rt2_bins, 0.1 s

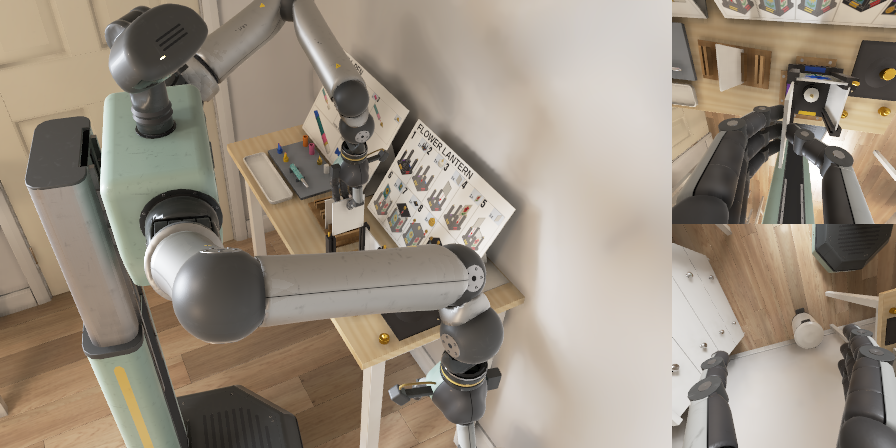R 413 -531 354, 0 0 -100, 0 100 0, 126, tips 0 -75 145, 23 74 147, 0 74 147, -23 74 147. L 444 166 222, -3 12 -99, 21 -97 -12, 0, tips 0 9 144, 23 -6 146, 0 -6 146, -23 -7 146. Base. Camera 135 -968 1209, 18 72 -67, 97 -24 0

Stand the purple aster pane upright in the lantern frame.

0 128 128 128 128 128 128 0 128 128 128 128 128 128 128 128 128 128 128 128 128 128 126 128 128 128 254 128 128 128 128 128 128 128 128 128 128 128 128 128 128 128
